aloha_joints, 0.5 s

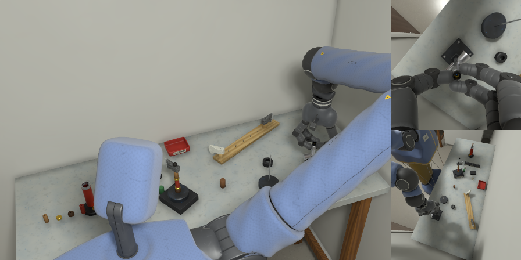R joints 10 133 -25 119 -58 31 74, 451 -687 149, 0 1 -100, 76 65 1, 0, tips 0 -14 159, 15 14 162, -15 0 155. Torso joints 543. Base. Camera -548 7 1211, 74 -21 -64, -32 -95 -5
[0.180, 2.318, -0.429, 2.081, -1.016, 0.543, 1.299, 0.00, 0.000, -0.014, 0.159, 0.015, 0.014, 0.162, -0.015, 0.000, 0.155, 0.543, 0.000, 0.000, 0.000]

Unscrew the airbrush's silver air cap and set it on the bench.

[0.119, 2.394, -0.453, 2.091, -0.897, 0.571, 0.355, 0.00, 0.000, 0.007, 0.145, 0.015, -0.010, 0.147, -0.015, -0.009, 0.150, 0.542, 0.000, 0.000, 0.001]
